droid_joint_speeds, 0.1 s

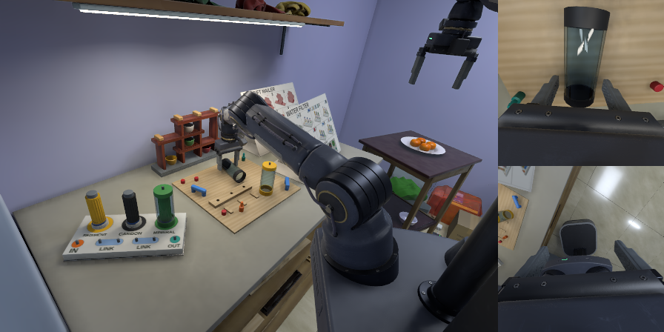R joints -40 26 -10 62 -13 103 30, 441 -64 486, 0 0 -100, 0 -100 0, 110. L joints 42 67 25 39 -42 69 -157, 568 543 43, 0 0 -100, -69 72 0, 72. Torso joints 572. Base. Camera -374 374 603, 86 7 -50, 13 -99 8

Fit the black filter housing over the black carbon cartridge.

[0.00, 0.00, 0.00, 0.00, 0.00, 0.00, 0.00, 0.00, 0.00, 0.05, -0.01, -0.03, 0.00, -0.03, -0.01, 0.34, 0.000, 0.000, 0.000, 0.00]
